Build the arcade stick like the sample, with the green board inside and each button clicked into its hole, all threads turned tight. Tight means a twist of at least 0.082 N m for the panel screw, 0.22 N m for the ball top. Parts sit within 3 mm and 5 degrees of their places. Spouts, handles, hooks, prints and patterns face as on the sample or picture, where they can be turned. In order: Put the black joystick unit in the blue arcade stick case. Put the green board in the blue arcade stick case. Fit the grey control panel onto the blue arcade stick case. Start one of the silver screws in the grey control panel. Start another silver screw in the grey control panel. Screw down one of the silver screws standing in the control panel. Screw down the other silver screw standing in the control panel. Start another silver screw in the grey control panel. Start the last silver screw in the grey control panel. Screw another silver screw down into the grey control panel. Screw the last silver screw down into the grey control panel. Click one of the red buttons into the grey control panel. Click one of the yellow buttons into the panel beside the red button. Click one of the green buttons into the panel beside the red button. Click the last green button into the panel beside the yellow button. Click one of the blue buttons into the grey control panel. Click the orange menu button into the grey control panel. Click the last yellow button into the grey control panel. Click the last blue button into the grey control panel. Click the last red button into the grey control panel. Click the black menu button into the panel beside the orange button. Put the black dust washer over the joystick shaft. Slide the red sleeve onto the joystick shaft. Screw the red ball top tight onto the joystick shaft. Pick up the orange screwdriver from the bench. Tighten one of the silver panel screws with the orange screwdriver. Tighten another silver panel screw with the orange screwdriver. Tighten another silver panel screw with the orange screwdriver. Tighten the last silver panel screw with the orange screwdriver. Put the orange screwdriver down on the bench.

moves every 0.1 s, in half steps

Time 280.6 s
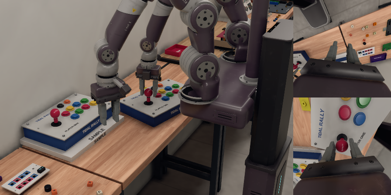C526 R500694658499600500599501485045e534577651 L468660539499600500413499451032e511549550

R502498499500388500500
R503498500500388500500
R503498500500388500500
R503498500500390500500
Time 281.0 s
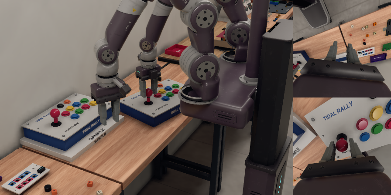C526 R500694658500600500578500562045e533577651 L468660539499600500413499451032e511549550

R503498500501396502500
R503498500501434502500
R503498500500476500500
hold
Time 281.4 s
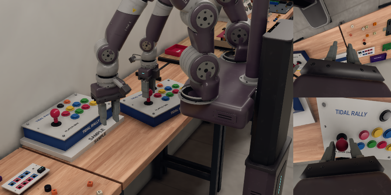C526 R500694658500600500548500588045e533577651 L468660539499600500413499451032e511549550

hold
R503500500500546500486
R503500500500590500500e506504498 Le500498500
R503500500500610500500
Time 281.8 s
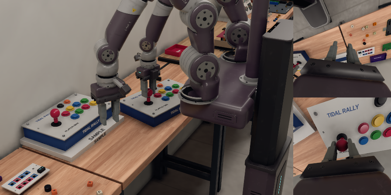C526 R500694658500600500580500561036e534577651 L468660539499600500413499451032e511549550

R503500500500612503500
R503500500501612502494
R503500500500612500500
R503502500500612500500
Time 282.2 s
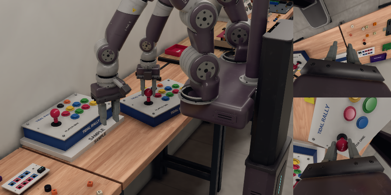C526 R500694658500600501599500483036e534578651 L468660539499600500413499451032e511549550

R503502500498612501500
R503502500500612503500
R503502500501612502500
R503502500500610500500
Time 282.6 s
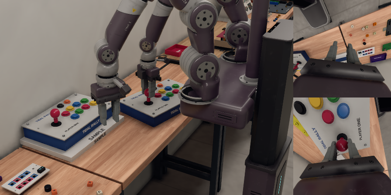C526 R500694658500600501555501416036e534578651 L468661539499600500413499451032e511549550

R504502502500610500500
R504502502500612500500
R504502502501612502500
R504502502501612502500
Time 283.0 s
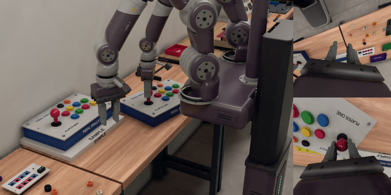C526 R499694658500600500477500403036e534578651 L468661539499600500413499451032e511549550

R504502502500612500500
R503502500500612500500
R504502499502612499500
R504504499500612500500
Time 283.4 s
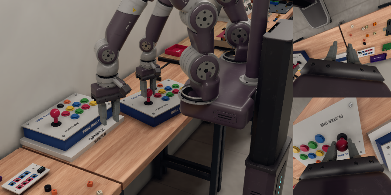C526 R499694658500600500413500451036e534578651 L468660539499600500413499451032e511549550

R504504499500612500500
R504504499500612500500
R503504500500610500500
R503504500499610498500
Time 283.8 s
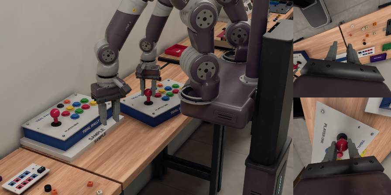C526 R500694658500600500404500529036e533578651 L468660539499600500413499451032e511549550

R503504500500612500500
R503504500500612500500
R503504500500612500500
R503504500500612500500
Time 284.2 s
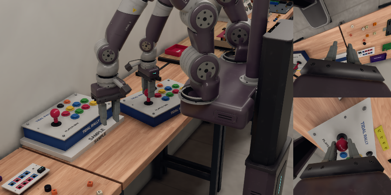C526 R500694658500600500456500590036e533578651 L468660539499600500413499451032e511549550

R503504500500604500500
R503504500498566501500
R503504500498526501500
R503504500500504500500
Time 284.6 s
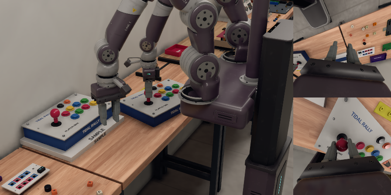C526 R500694658499600500495500600036e533578651 L468660539499600500413499451032e511549550

hold
hold
R503504500500454500510e504508499 Le500498500
R503504500500408500509
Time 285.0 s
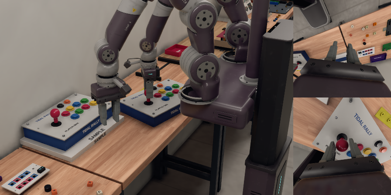C526 R500695658500600500474500596045e534578651 L468661539499600500413499451032e511549550

R503504500500388500500
R503500500500388500500
R503498500500388500500
R503496500500388500500
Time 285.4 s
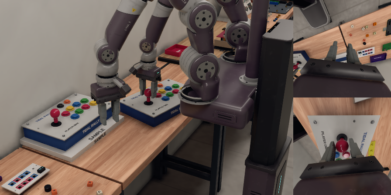C526 R500695658500600500411500546045e534578651 L468660539499600500413499451032e511549550

R503498500500388500500
R503498500500388500500
R503498500500388500500
R501498502500390500500
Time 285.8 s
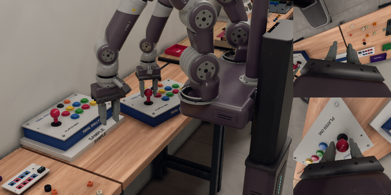C526 R500695658500600500406500467045e534578651 L468660539499600500413499451032e511549550

R501498502500390500500
R503498500500388500500
R503498500500388500500
R502498499500388500500
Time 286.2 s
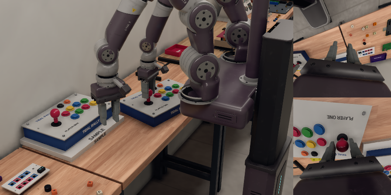C526 R500694658500600500459500409045e534578651 L468660539499600500413499451032e511549550

R503498500500388500500
R503498500500388500500
R503498500500388500500
R503498500500390500500
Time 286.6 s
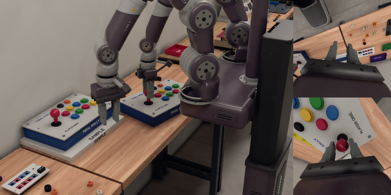C526 R500694658500600500539500408045e534578651 L468660539499600500413499451032e511549550

R503498500500390500500
R503498500501388502500
R503498500501388502500
R503498500500388500500
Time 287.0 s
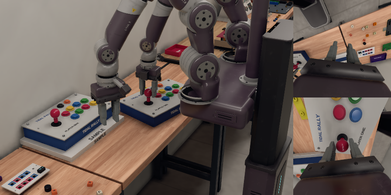C526 R500694658499600500594501466045e534578651 L468660539499600500413499451032e511549550

R503498500500388500500
R503498500500390500500
R503498500500390500500
R503498500500388500500
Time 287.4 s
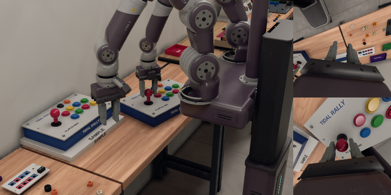C526 R500694658500600500590500545045e533578651 L468660539499600500413499451032e511549550

R503498500501388502500
R503498500501396502500
R502498499500434500500
hold
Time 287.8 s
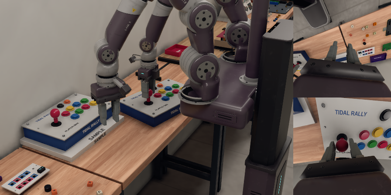C526 R500694658500600500548500587045e533578651 L468660539499600500413499451032e511549550

R503498500500496500500
hold
R503500500498508501487
R503500500498546501500
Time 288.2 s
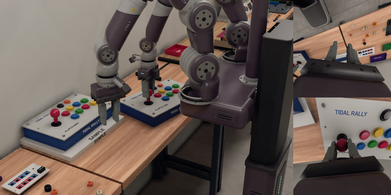C526 R500694658500600500553500585035e533578651 L468660539499600500413499451032e511549550

R503500500500586500500
R503500500500608500500
R503500500500612500495
R503500500500612500500
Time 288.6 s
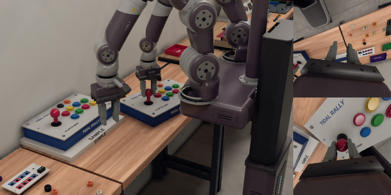C526 R500694658500600500597500524035e533577651 L468661539499600500413499451032e511549550

R503500500500612500500
R503500500500612500500e506504498 Le500498500
R503500500500612500500
R503500500500612500500
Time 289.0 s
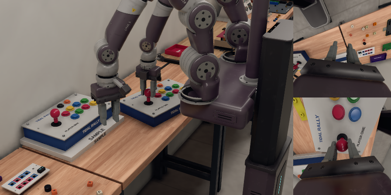C526 R500694658500600500583501445035e534578651 L468661539499600500413499451032e511549550

R503500500500610500500
R504502502500610500500
R504502502500612500500
R504502502500612500500
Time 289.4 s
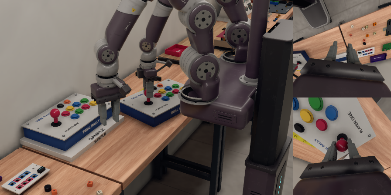C526 R500694658500600500517501402035e534578651 L468661539499600500413499451032e511549550

R504502502500612500500
R504502502500612500500
R503502500500612500500
R503502500500612500500
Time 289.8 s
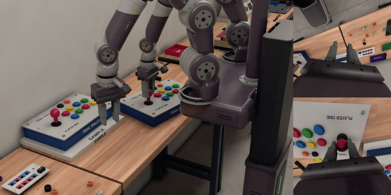C526 R500694658500600500440500420035e534578651 L468661539499600500413499451032e511549550

R503502500500610500500
R503502500500610500500
R503502500500612500500
R506504501500612500500
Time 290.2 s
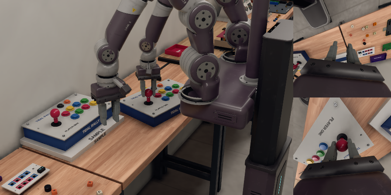C526 R500694658500600500401500489035e533578651 L468660539499600500413499451032e511549550

R506504501500612500500
R504504499500612500500
R503504500500612500500
R503504500500612500500
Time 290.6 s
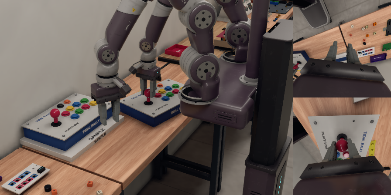C526 R500694658500600500424500565035e533578651 L468660539499600500413499451032e511549550

R503504500500612500500
R503504500500612500500
R503504500500604500500
R503504500500566500500
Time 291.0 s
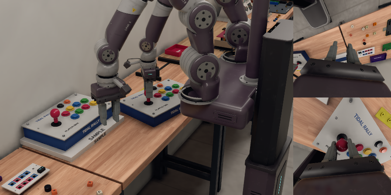C526 R500694658500600500490500599035e533578651 L468660539499600500413499451032e511549550

hold
R503504500500504500500
hold
hold
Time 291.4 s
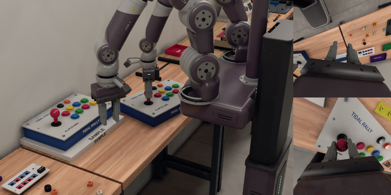C526 R500694658500600500495500600035e533578651 L468660539499600500413499451032e511549550

R503504500500454500510
R503504500500408500500
R503502500500388500500e506506498 Le500498500
R503498500500388500500
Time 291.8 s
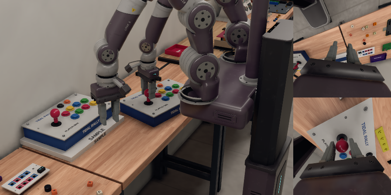C526 R500695658500600500437500578045e533579651 L468660540499600500413499451032e511549550

R503496500500388500500
R503496500500388500500
R503498500500388500500
R503500500500388500500
